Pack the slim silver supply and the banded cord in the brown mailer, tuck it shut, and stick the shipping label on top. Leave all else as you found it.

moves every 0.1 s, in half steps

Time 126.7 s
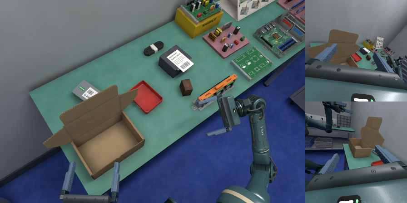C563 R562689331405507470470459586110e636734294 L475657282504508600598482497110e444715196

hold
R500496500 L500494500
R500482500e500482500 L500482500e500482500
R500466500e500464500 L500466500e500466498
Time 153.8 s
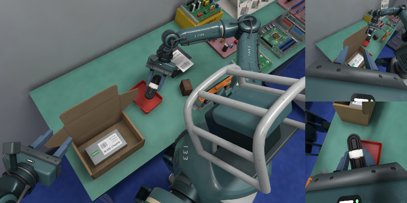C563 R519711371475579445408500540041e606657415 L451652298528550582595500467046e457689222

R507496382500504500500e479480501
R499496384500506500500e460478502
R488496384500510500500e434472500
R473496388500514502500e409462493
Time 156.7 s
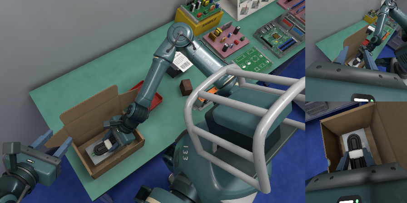C563 R476726313449579467446500584041e536649390 L451652298528550582595500467046e457689222

R500512500
hold
hold
R500506500501500502521
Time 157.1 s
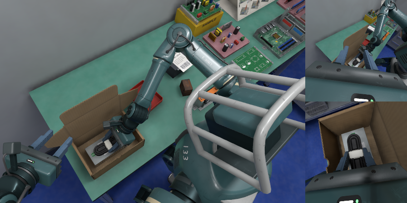C563 R476726313449579466446501584041e536649390 L451652298528550582595500467046e457689222

R500504500
hold
R500492498500500500500
R500478500
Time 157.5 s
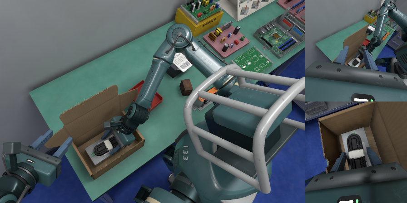C563 R476727313448579467446500584062e536650390 L451652298528550582595500467046e457689222

R500462500e507464496
R500442498e514448495
R503428497e518442494
R506432493e518450494
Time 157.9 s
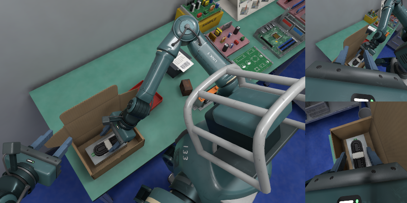C563 R476713312448579467446500584062e539640389 L451652298528550582595500467046e457689222

R509450488e512464493
R511464482
R513474483
R509486488
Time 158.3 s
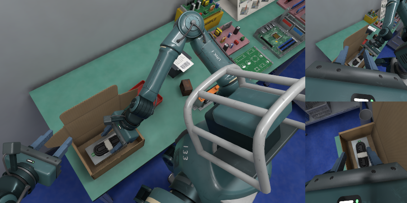C563 R478706309448579467446500584062e541634387 L451652298528550582595500467046e457689222

hold
hold
hold
B499502498
B495505493
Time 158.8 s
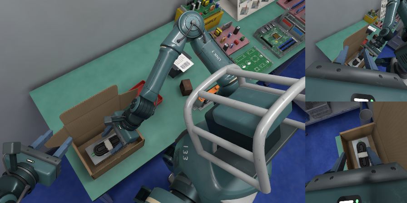C563 R479705309448579467446500584062e541633387 L451652298528550582595500467046e457689222

B490511486
R500500498500502500500 B485517479
R500500498 B481523473
B477527467
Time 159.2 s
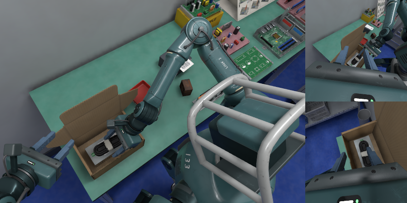C563 R481705305446579470452500588062e548633379 L453652296533550580592500462046e455689219

B473531462
B471534459
B470535457
B470536456
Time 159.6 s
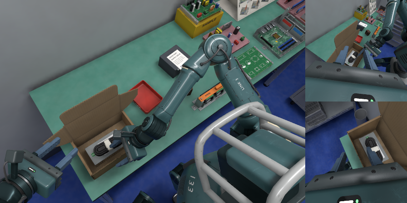C563 R486705296443579477463500593062e561633362 L457652291543550575587500450046e449689215

B470536456
B471536457
B472533460
B475530463
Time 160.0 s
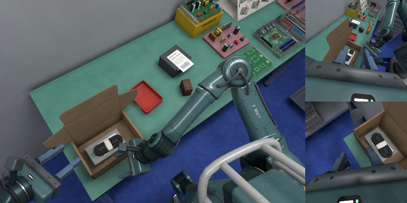C563 R489705287441579485475500597062e573633342 L460652286553550569580500439046e442689211

B478526468
B481522473
B486516480
B491510487
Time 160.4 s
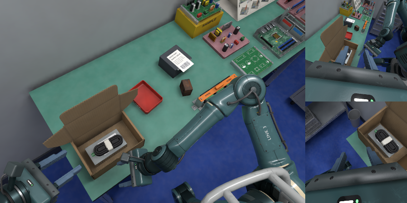C563 R491705281440579490484500599062e579633329 L462652282558550564574500433046e437689209

B496504494
hold
hold
hold
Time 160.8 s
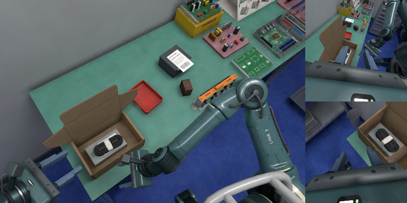C563 R491705281440579491485500599062e579633328 L462652282559550564574500432046e437689210

hold
R500498500
R496492507500500502500
R491478520499500504500e519514515
R488462538496502507500e534530527
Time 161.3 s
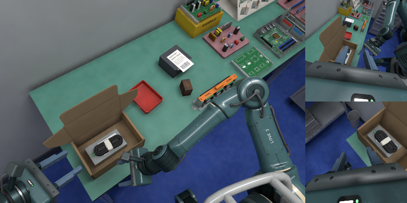C563 R491704282439579491485500599062e581635329 L462652282559550564574500432046e437689209

R489448561496504509500e549538533
R493438583496504509500e561546536
R504434604495502511500e574554535
R520436623495502511500e585560532
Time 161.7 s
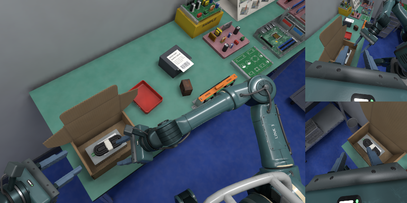C563 R489692297433574490487502599062e594644336 L462652282559550564574500432046e437689209

R537442631497504512500e587562524
R553450633497502512500e591556515
R566458630499502512500e587550506
R572466615501500511500e583544498
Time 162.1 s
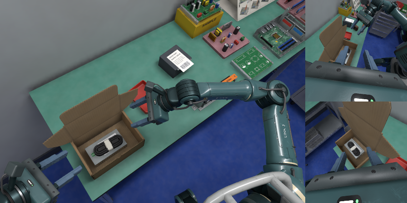C563 R500679329426566490489503599062e614657340 L462652282559550564574500432046e437689209

R568474596502500509500e572534494
R558482573502500507500e551522492
R540488547503500505500e533514494
R519494521e517506496
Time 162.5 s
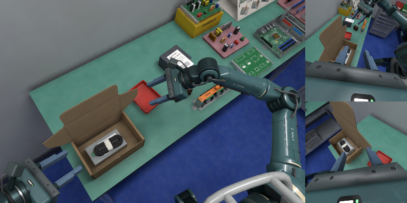C563 R513674346422562492489500599062e626662338 L462652282559550564574500432046e437689209

Re504502499
hold
R500500500
hold
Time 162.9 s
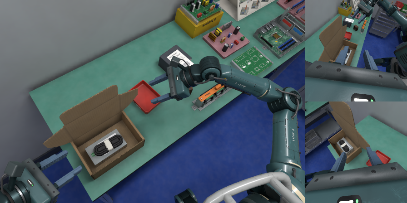C563 R514674347422562492489500599062e627663338 L462652282559550564574500432046e437689210

R500500500e498510501
Re491528502 Le500500498
Re485542502
R498502500e483544502
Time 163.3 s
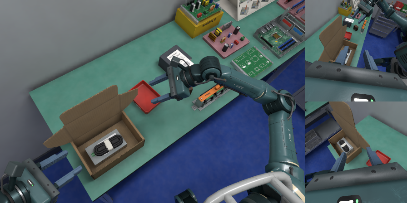C563 R514674347422562492490500599062e625668338 L462652282559550564574500432046e437689209

Re479544501
Re482542499
Re476544498
Re472544497
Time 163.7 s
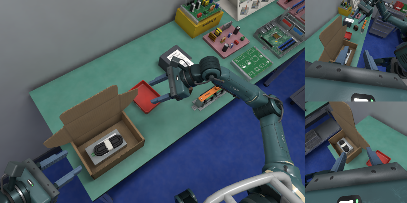C563 R514674347422562492490499599062e620677338 L462652282559550564574500432046e437689209

hold
hold
R500500498
R500502498498500501500
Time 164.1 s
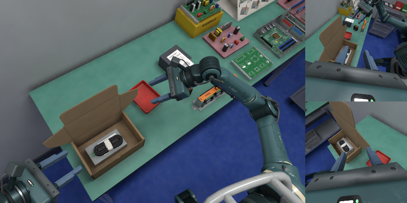C563 R514674347422562492490499599062e618680338 L462652282559550564574500432046e437689209

hold
R500500502500500500484 L500502502
R496502507500496500500 L489508512500502500500
R493506513500490500500 L475518527500504500500
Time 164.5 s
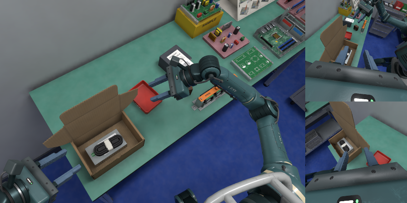C563 R514674348422561490488500599046e618681338 L460653284559550563573500432046e437689210

R488514522500484500500 L459530547500508500500
R484518529500480500500 L449538561501510502500
R484518529500480500500 L453536556501510502500
R485518525500484500500 L464530544500508502500e499484520
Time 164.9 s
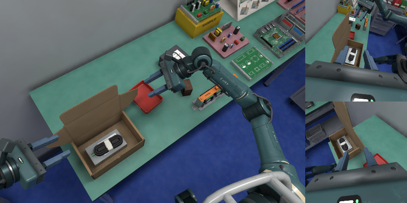C563 R511678354424561479474500597046e612681339 L451661296564550559567500426046e438690218

R487516519500488500500 L470524538500506502500e498482516
R488514515500490500500 L468522535500506500500e502488523
R485518519500486500500 L461530548500508500500
R480524522500484500500 L454536559500508500500
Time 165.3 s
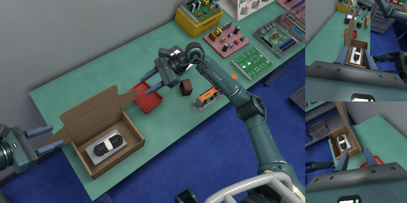C563 R508681358426561473466500594046e606681339 L444666303567550555564500423046e439686224

R479520519500486500500 L461532550500506500500
R484512513500490500500 L474520530500504500500
R492508506 L485510517500502500500
R495506503500498500500 L491506510
